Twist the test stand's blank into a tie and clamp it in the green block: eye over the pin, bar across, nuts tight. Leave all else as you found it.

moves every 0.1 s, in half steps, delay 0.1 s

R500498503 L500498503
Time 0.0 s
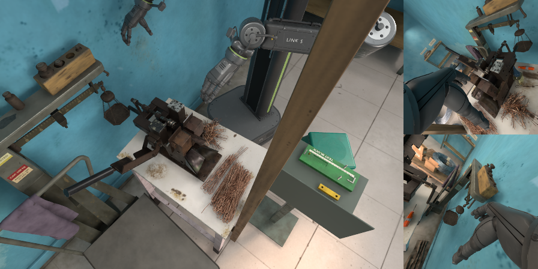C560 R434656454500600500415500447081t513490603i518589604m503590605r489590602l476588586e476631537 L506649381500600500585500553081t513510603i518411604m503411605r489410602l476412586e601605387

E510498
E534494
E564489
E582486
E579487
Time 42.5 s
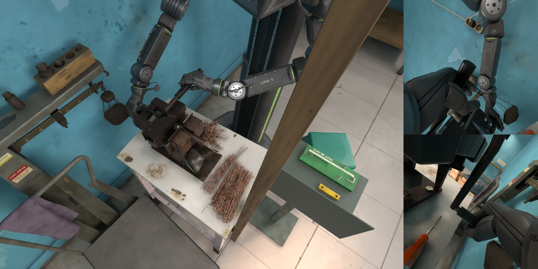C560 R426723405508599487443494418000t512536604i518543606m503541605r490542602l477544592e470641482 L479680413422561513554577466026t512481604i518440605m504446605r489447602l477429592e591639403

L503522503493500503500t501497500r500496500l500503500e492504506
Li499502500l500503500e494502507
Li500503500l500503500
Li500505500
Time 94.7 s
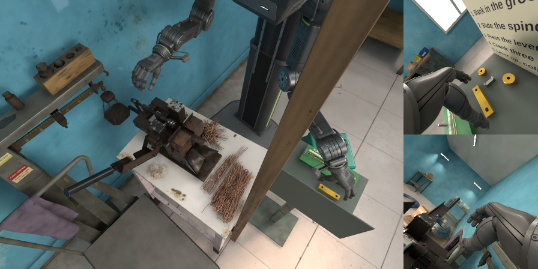C560 R447659393465574443461433437035t512515605i518563606m503563605r490564602l477565592e495667499 L608711319500600500423500563081t513511603i520412604m506410605r492466555l482467550e578668409

hold
hold
hold
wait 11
L502516501
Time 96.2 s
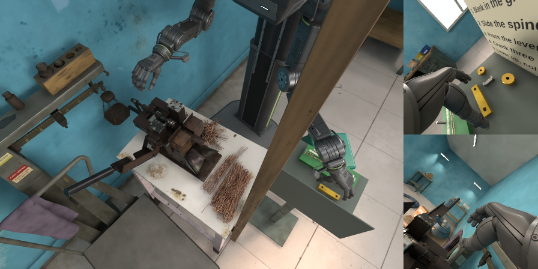C560 R447659393465574443461433437035t512515605i518563606m503563605r490564602l477565592e495667499 L607711319500600500422500563081t513511603i520412604m506410605r492466555l482467550e578668409

L504530499500498500500
L504540499
L504534499
L502522501
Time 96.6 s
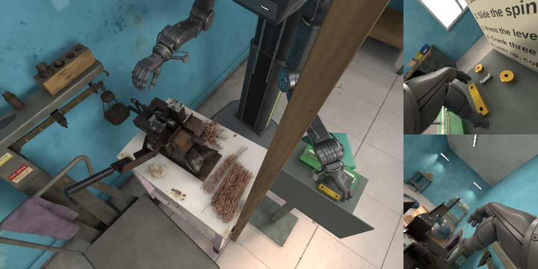C560 R447659393465574443461433437035t512515605i518563606m503563605r490564602l477565592e495667499 L608717318500600501422500562081t513511603i520412604m506410605r492466555l482467550e578668408

hold
hold
hold
Lt500492502i500506501m500503500
Lt500490502i500509501m500508500
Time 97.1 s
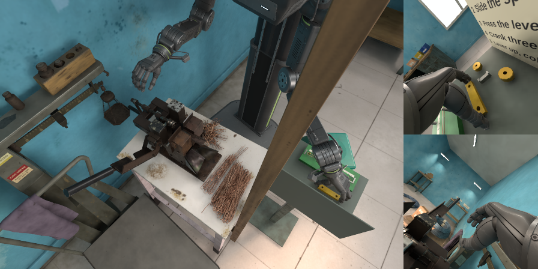C560 R447659393465574443461433437035t512515605i518563606m503563605r490564602l477565592e495667499 L608718318500600500422500562081t513509603i520413604m506411605r492466555l482467550e578668408

Lt500493502i500504501m500501500
Lt500490501i500504501m500503500r500500499l500500499
Lt500485502i500507502m500504501r500500497l500500498
L501500502t500484501i500509502m500506501
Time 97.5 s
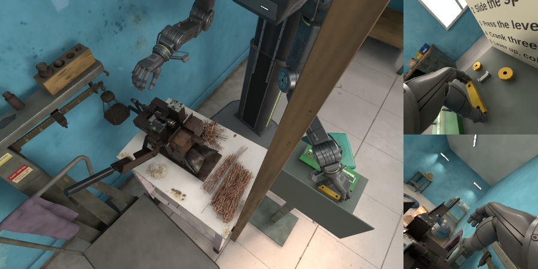C560 R447659393465574443461433437035t512515605i518563606m503563605r490564602l477565592e495667499 L608718319500600500422500562073t513501605i520416605m506415605r492466554l482467549e578668408

Li499511502m500506501l501500498
Lt501487500i499512501r500500498l501499498
Lr500500498
Lt502486501i499511501r500500498l500500498
Lr500500498l500500498
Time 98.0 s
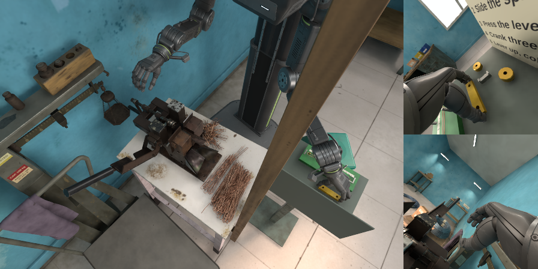C560 R447659393465574443461433437035t512515605i518563606m503563605r490564602l477565592e495667499 L608718318500600500422500562072t512501605i520417605m506416606r492466551l483466546e578668408

hold
Lr499500498l500500498
L501488502500504500500
L501466502500510500500
L501442504500520500500r500499499l500499499
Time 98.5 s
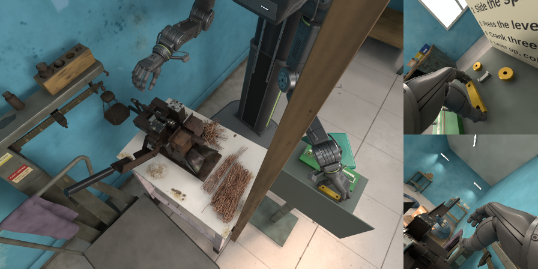C560 R447659393465574443461433437035t512515605i518563606m503563605r490564602l477565592e495667499 L608718319500600500423500563072t513501605i520417605m506417606r491467548l482466544e579668409

L506426507500534500500
L512434515500554500500
L523456525500574500500
L532480535500588500500e640484566
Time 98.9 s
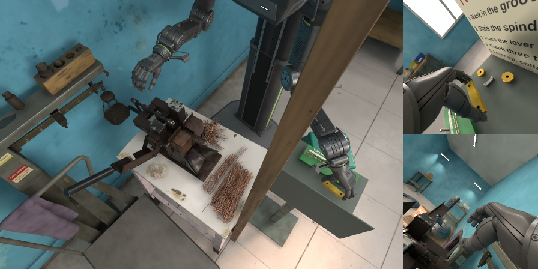C560 R447659393465574443461433437035t512515605i518563606m503563605r490564602l477565592e495667499 L609707320501600500438500578072t513501605i520418605m506417606r492466548l482465543e587669414

L536492540499594502500r500499499e663468568
L536496542499598502500
L536498542499598502500
L536498542501598502500
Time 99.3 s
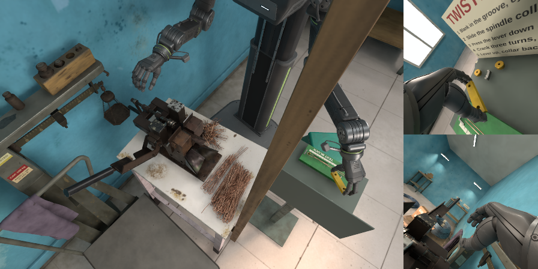C560 R447659393465574443461433437035t512515605i518563606m503563605r490564602l477565592e495667499 L614706326501600500487500599072t513501605i520418605m506417606r492465547l482465543e613662424

L536498542501596502500e640414512
L538500540501594502500e617416497
L535502538499588502500e587428485
L529502530499570502500e557448482
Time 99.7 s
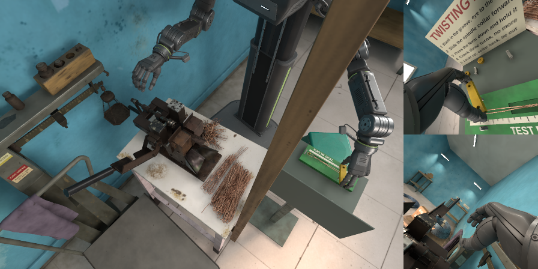C560 R447659393465574443461433437035t512515605i518563606m503563605r490564602l477565592e495667499 L620706332500600500541500591072t513501605i520418605m506417606r492465547l482465543e634649425

L519502518498542501500e532470487
L508500508
L503498503500506500500
hold
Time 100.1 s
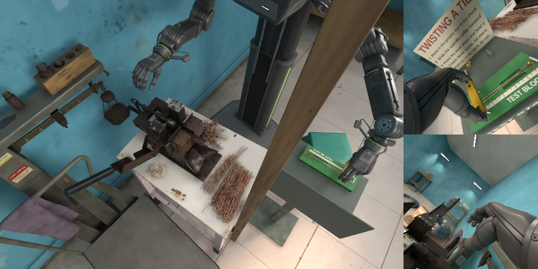C560 R447659393465574443461433437035t512515605i518563606m503563605r490564602l477565592e495667499 L623707335500600499562501578072t513501605i520418605m506417606r492465547l482465543e638645423

L501498502
hold
hold
hold
L499498504
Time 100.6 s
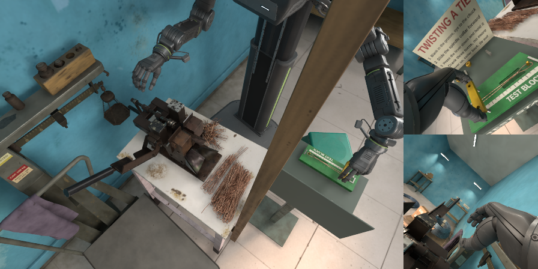C560 R447659393465574443461433437035t512515605i518563606m503563605r490564602l477565592e495667499 L623707335500600500563501578072t513501605i520418605m506417606r492465547l482465543e638645423

L498498507497498497500
L498498509
L498498507497498497500
L497500505t500485501m500504500r500499500
L499504502
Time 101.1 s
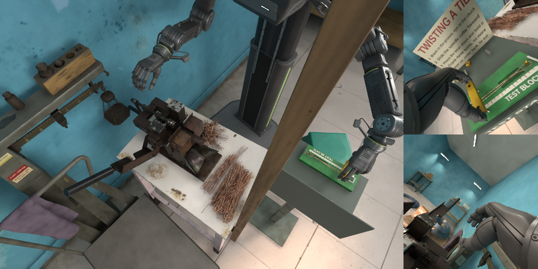C560 R447659393465574443461433437035t512515605i518563606m503563605r490564602l477565592e495667499 L623707336501600498562501578072t513501605i520418605m506417606r492465547l482465543e638645425

L499510502
L501512502
L499512502
L499512502
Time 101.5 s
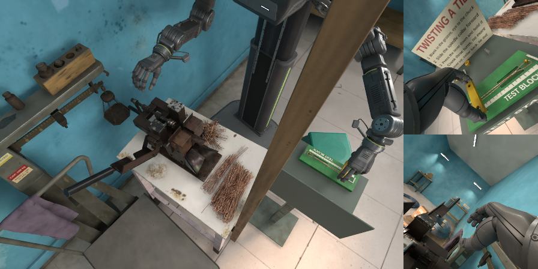C560 R447659393465574443461433437035t512515605i518563606m503563605r490564602l477565592e495667499 L623709336501600498562501579072t513501605i520418605m506417606r492464547l482465543e637646425

L499512502
L501512502
L501512502
L501512502
